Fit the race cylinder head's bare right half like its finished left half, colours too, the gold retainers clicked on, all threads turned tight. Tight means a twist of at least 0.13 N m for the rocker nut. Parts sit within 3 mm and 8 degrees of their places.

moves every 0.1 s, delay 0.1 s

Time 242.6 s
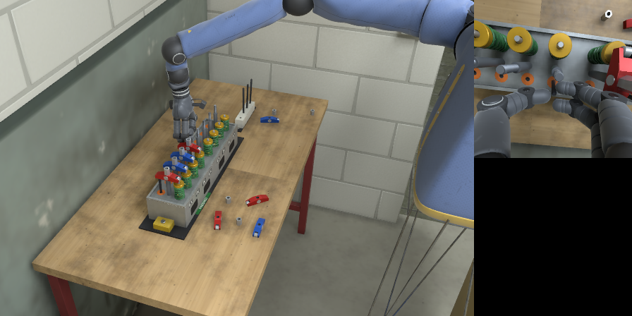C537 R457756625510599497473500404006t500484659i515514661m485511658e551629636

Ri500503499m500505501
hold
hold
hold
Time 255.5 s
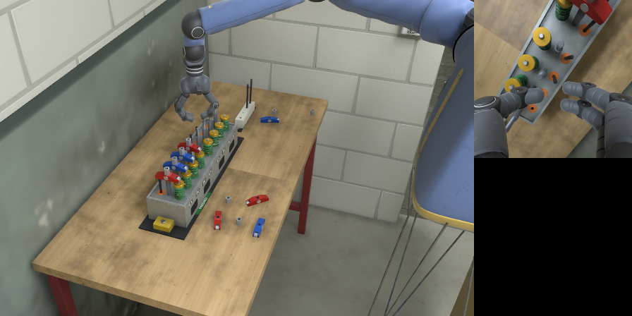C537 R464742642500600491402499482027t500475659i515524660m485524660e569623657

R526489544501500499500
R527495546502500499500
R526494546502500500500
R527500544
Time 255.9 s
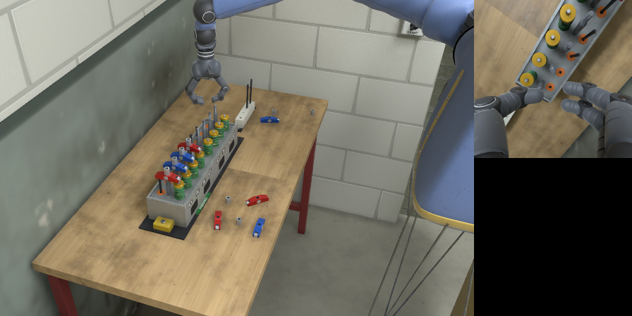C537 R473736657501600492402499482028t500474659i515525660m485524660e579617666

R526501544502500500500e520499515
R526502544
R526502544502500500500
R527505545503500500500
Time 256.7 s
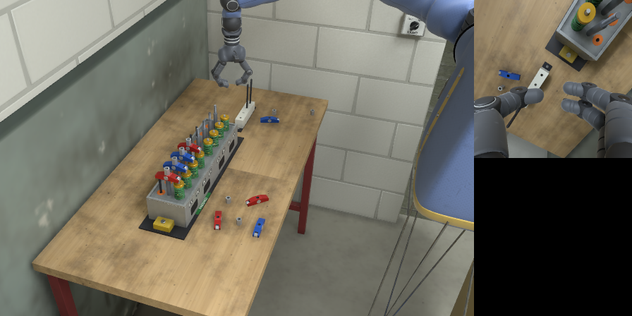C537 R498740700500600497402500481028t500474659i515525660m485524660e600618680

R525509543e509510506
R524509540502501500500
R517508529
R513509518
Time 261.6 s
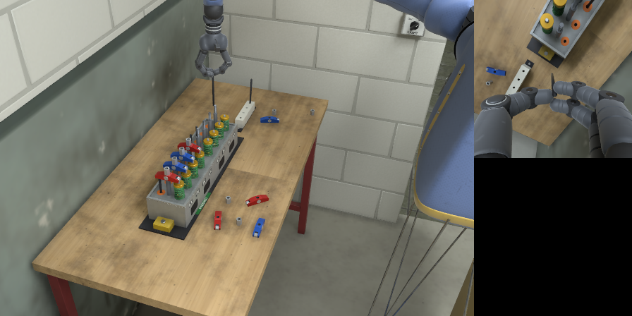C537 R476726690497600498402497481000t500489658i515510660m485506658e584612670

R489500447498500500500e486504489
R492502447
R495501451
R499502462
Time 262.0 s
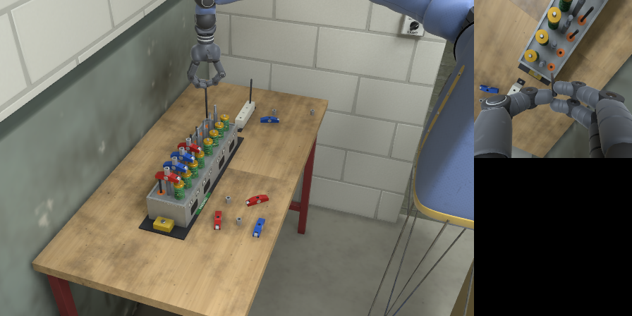C537 R471727668498600496402497481000t500489658i515510660m485506658e580612666

R501502473
R502501486
hold
R501498499
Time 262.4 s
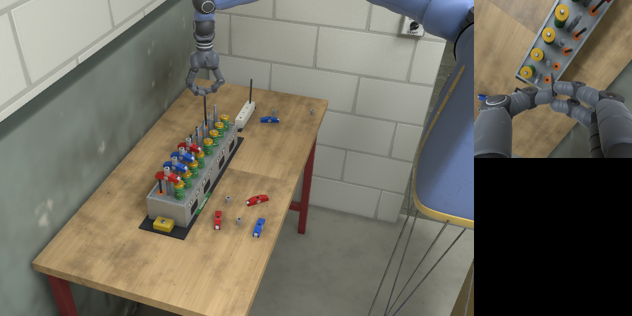C537 R471728659498600496402497481000t500489658i515510660m485506658e579614666

hold
R501498497
R500500494
R498502490
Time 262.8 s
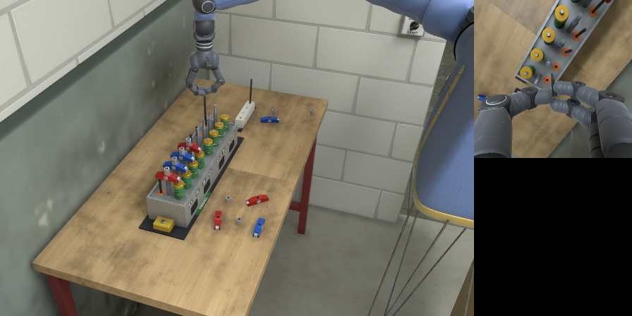C537 R471728659498600496402497481000t500489658i515510660m485506658e579614666

R497504487500501500500
R496504486
R497505488
R499505492
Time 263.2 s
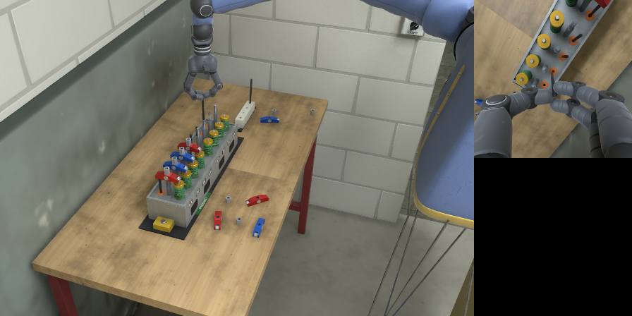C537 R469730654498600496402497482000t500489658i515510660m485506658e577615664

R501503496500500501500
R501501498e497502497
R501501499
R500502498
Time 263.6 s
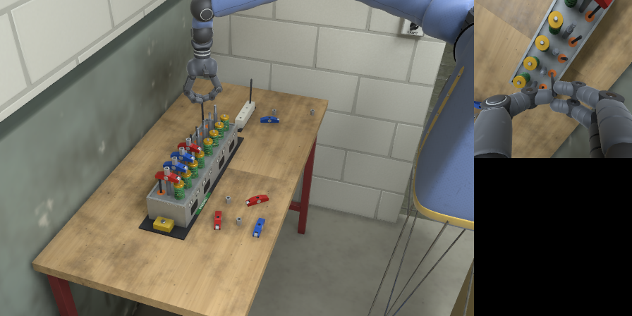C537 R468733653497600496402496482000t500489658i515510660m485506658e577616664

R500503498
R501504498
hold
R501499499
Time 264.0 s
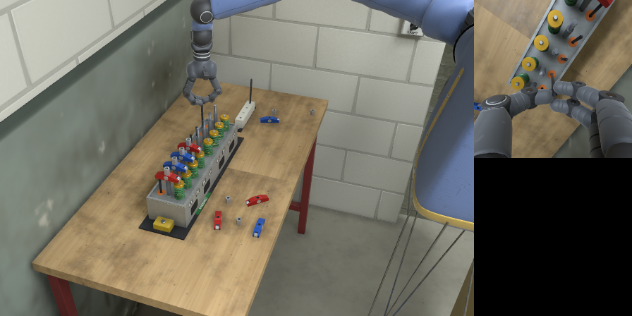C537 R468735653497600496402496482000t500489658i515510660m485506658e576617664

hold
hold
R501507498
R501517499
R501522499
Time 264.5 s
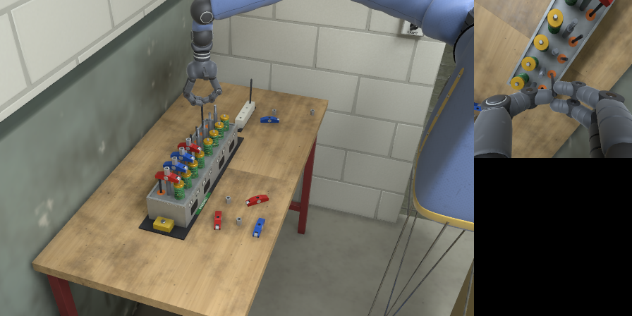C537 R468735653497600496402496482000t500489658i515510660m485506658e576618664

R501521499
R501520498
R501519499
R501520499
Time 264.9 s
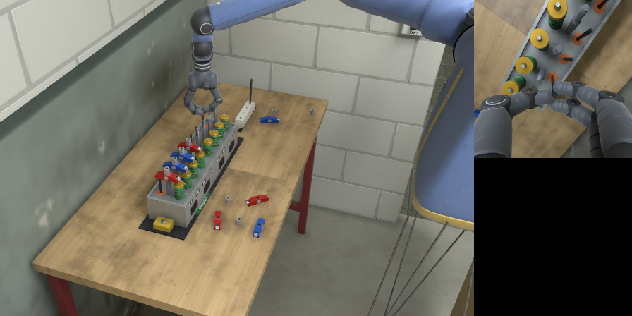C537 R468745653497600495402496482000t500489658i515510660m485506658e575624663

R501519498t500503499i500495498
R501513498
R501507498t500502499i500496498e494504495
Rt500501499i500499499e495501495
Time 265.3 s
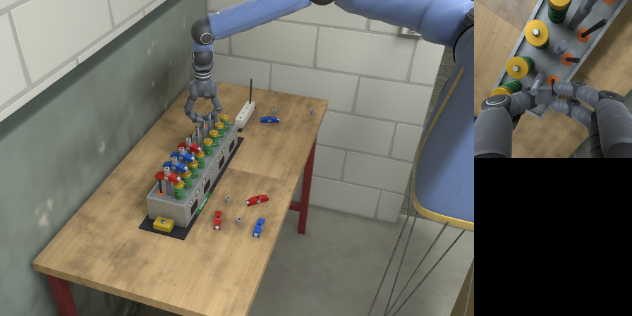C537 R468754653497600495402496482000t500489658i515510660m485506658e574630662

Rt500499500i500501500m500501500
Rt500498500i500502500m500503500
Rt500496500i500503500m500504500
Rt500495500i500504500m500505500
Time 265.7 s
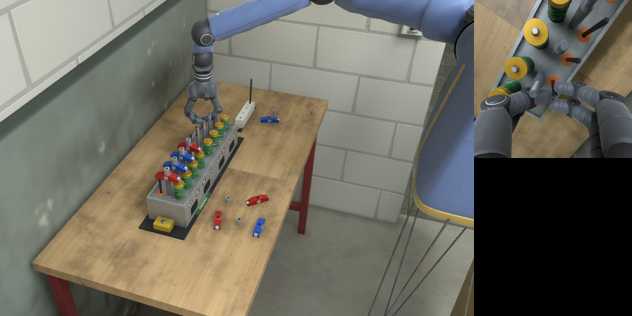C537 R468755653497600495402496482000t500488659i515511660m485507658e573629662

Rt500494500i500506500m500508501
Rm500507501
hold
Rm500503501
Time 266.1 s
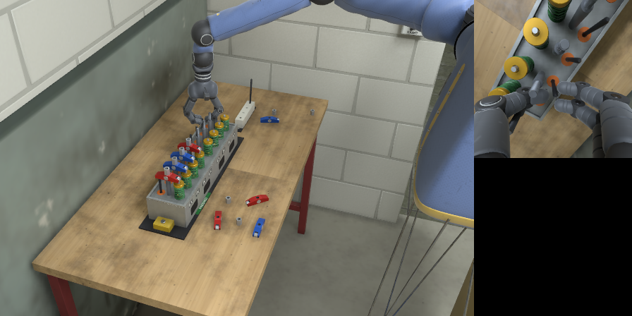C537 R468755653497600495402496482009t500483659i515516660m485513659e573629662

hold
hold
hold
R501489499t500493500i500507500m500507500
R501478499
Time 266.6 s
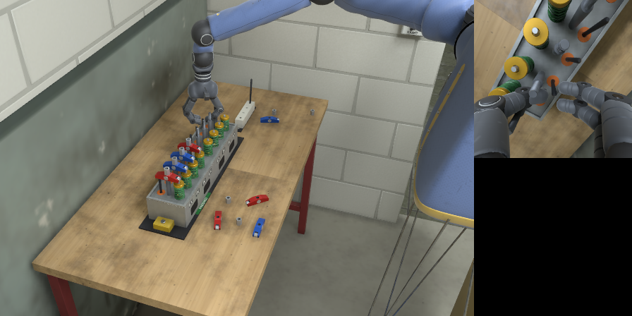C537 R468755653497600496402496482014t500481658i515518660m485517660e573629662

R503465502m500506500
R507458508
R514464522501500499500e511481509
R521476535e515486511
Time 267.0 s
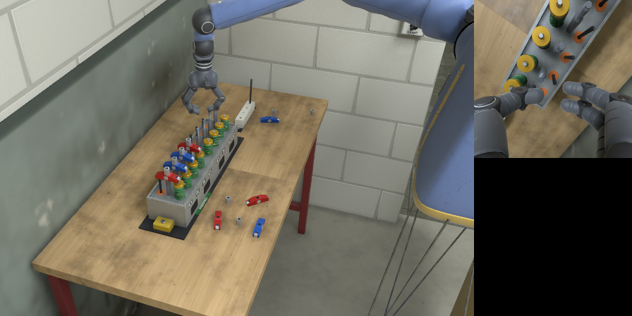C537 R469742655496600496402496482027t500475658i515524660m485524660e577622665

R524487541e518494514
R526493544e519499515
R525496544501500499500e517499513
R527501543e516503511
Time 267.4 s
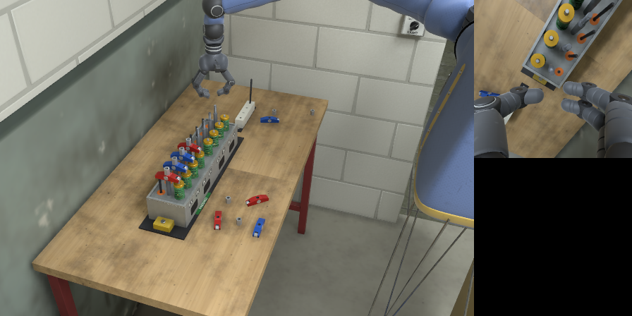C537 R479735672497600496402497482028t500474658i515525660m485524660e587617672

R526501543e516504511
R526501543501500500500e515504510
R526503543502500499500
R526505542
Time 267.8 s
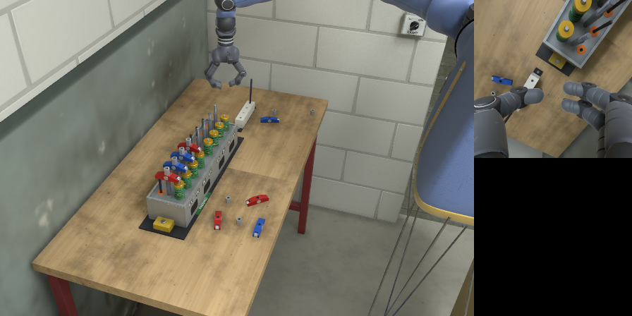C537 R489736689498600497402498482028t500474658i515525660m485524660e596616678

R525505543
R526506544
R526507543501500500500e506507503
R525508541502500499500e503507502
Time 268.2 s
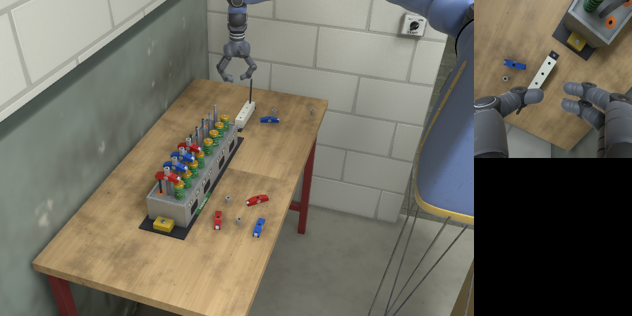C537 R501739709499600498402499482028t500474658i515525660m485524660e603619682

R524508541e502510501
R524510537e501514500
R517506528e498510499
R511505517e493510497
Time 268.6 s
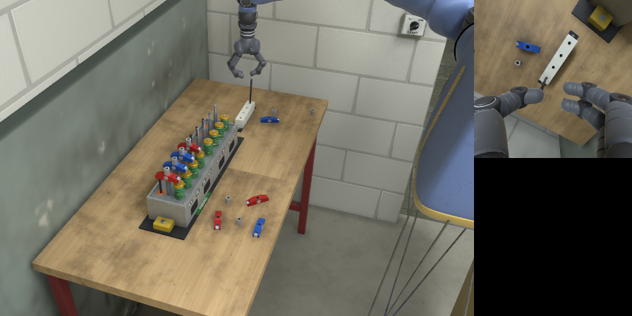C537 R513745729500600499402500482028t500474658i515525660m485524660e607621684

R506502507
hold
R501500498501500500500
hold
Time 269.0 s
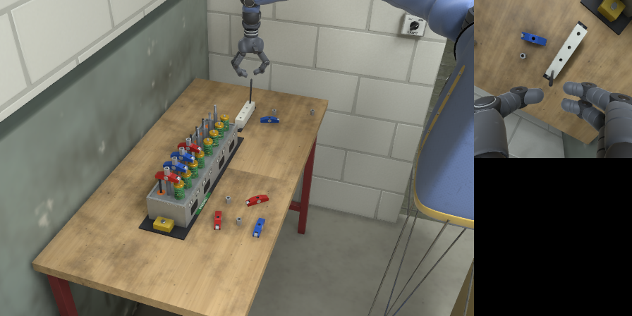C537 R516747735500600499402500482028t500474658i515525660m485524660e608622684

R501499498t500506500i500495500m500496500
R503503498499500501500m500495500
R504508499497500503500i500495500m500495500
R505513500496500504500t500503500i500496500m500495500
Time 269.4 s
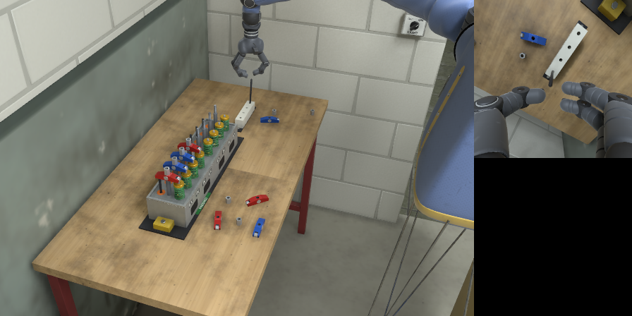C537 R516748734500600499402499482021t500478659i515521660m485522660e608623685

R504515500496500503500t500500499i500498499m500499499
R503513499t500501500i500498500m500498500
R501509498t500499500i500498500
R501503498t500501499i500497499m500497499
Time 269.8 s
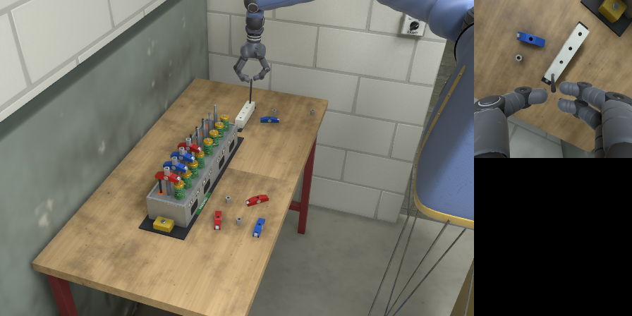C537 R517754735496600494402495482015t500480658i515518660m485518660e610628685

Rt500501500i500499500m500499500
hold
hold
Rt500503500i500496500m500496500
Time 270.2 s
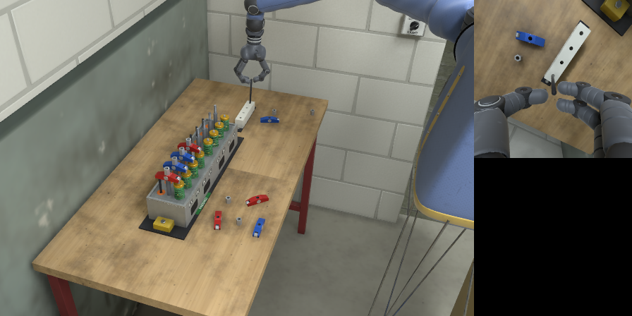C537 R517756735496600494402495482013t500481658i515516660m485516660e610628686

Rt500504500i500495500
Rt500504500i500495500m500495500
Rt500504500i500495500m500495500
Rt500504500i500495500m500496500
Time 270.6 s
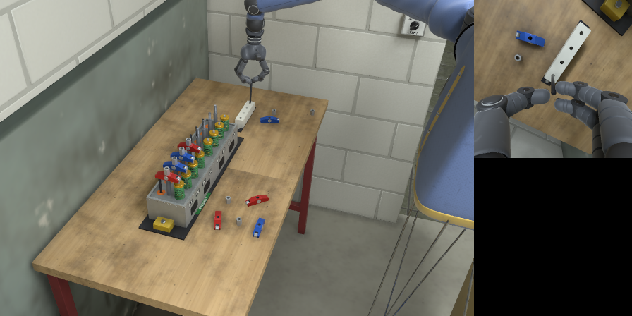C537 R517756735496600494402495482005t500485658i515512660m485513660e610629686

Ri500495500m500495500
Rt500499500i500499499m500501500
Rt500501498i500498498m500500499
Rt500503497i500497497m500499498
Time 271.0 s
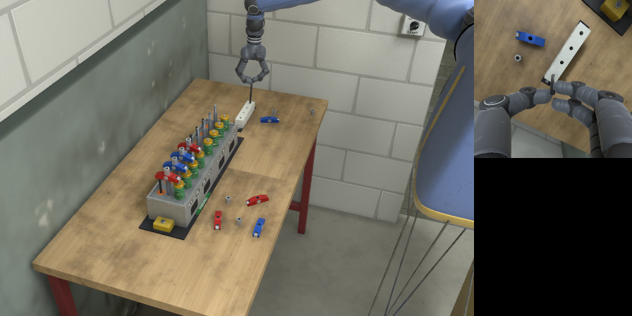C537 R517755735496600494402495482000t500487659i515510661m485508660e610628686

hold
Rt500504498i500496498m500498499
hold
Rt500502500i500497499m500500501
Rt500501500i500498499m500501501
hold
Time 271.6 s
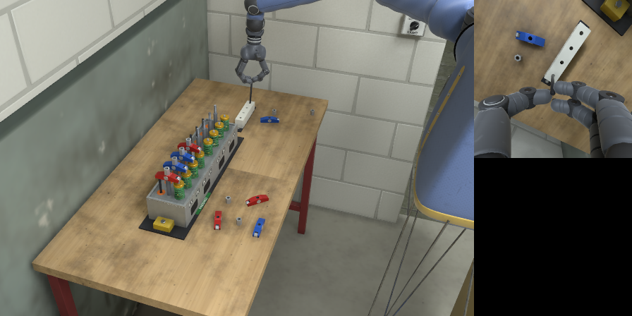C537 R517756735496600494402495482000t500487658i515510660m485507658e610629686

R501496498
R501488498i500497499
R500478498
R494466499
R487459499t500502499
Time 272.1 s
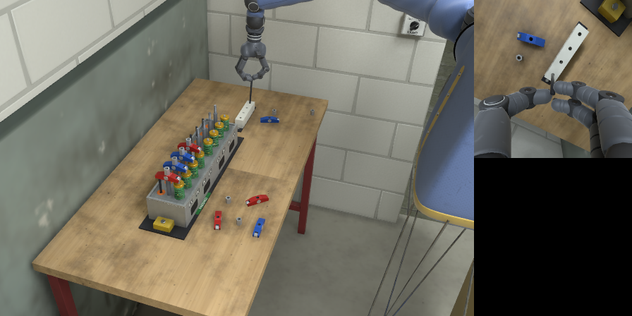C537 R517753735496600494402495482000t500487658i515510660m485508659e611626686

R473460496i500497498m500499500
R463468490t500503499i500496498e450493473
R459475479500499499500
R461478470501498499500t500503498m500499500
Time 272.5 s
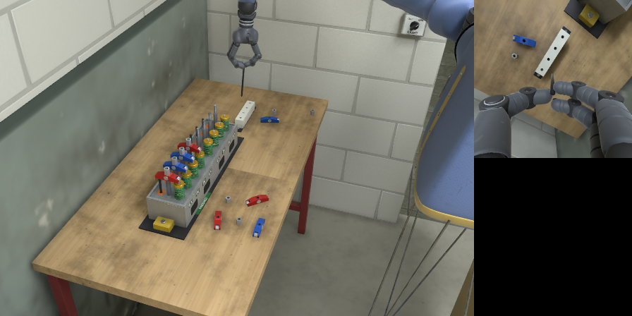C537 R506736734495600494402494482000t500487658i515510661m485508659e601620681

R466482463t500504498
R470484458501499500500i500495497m500499499
R474488455t500502499i500496498m500501500
R475491452500499500500t500501499i500497498
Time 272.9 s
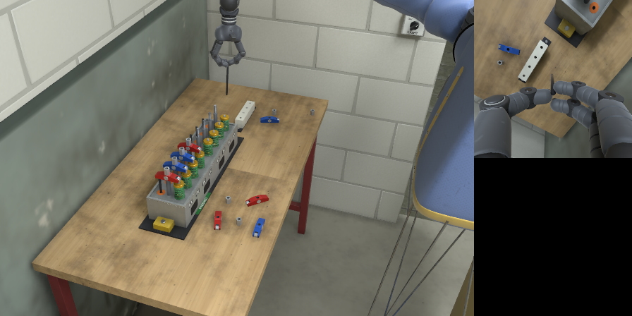C537 R490728720496600495402495480000t500488658i515510661m485507659e590616674

R477494450500498499500m500501501e478499484
R479495449e480498484
R482496448500499499500e483500487
R485498447e484503488
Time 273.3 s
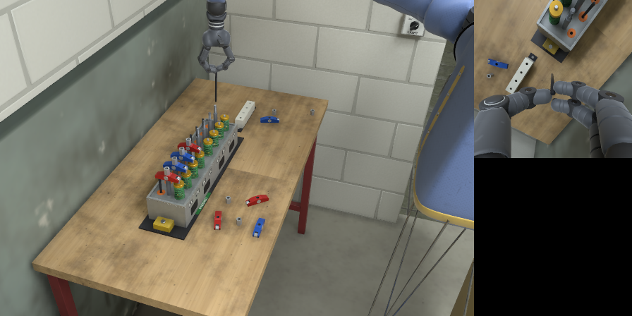C537 R480726702497600496403496478000t500487658i515510661m485508659e584613669

R487497449499499500500e485501488
R489502447499498500500
R491500448t500502499i500496498
R494501451500499500500
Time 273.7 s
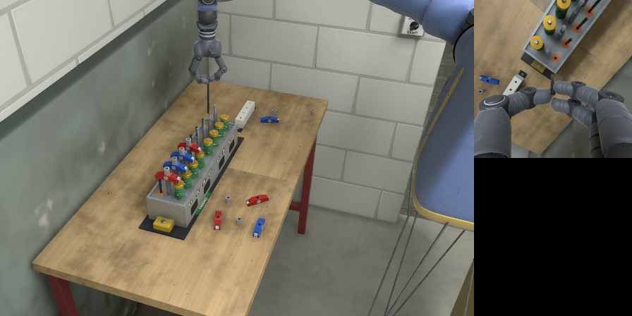C537 R472726676498600495403497476000t500487658i515510660m485508659e580612666

R498502461m500499500
R501502473
R502500487
Ri500497498
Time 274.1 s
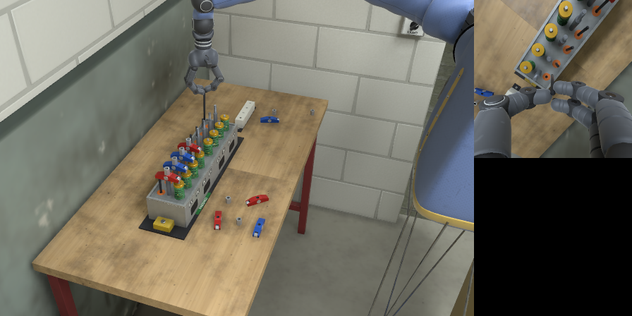C537 R470728660498600496403497475000t500487658i515510661m485507659e578613665

R501498499
Rm500501500
R501499499
R502501503500500499500e493502495
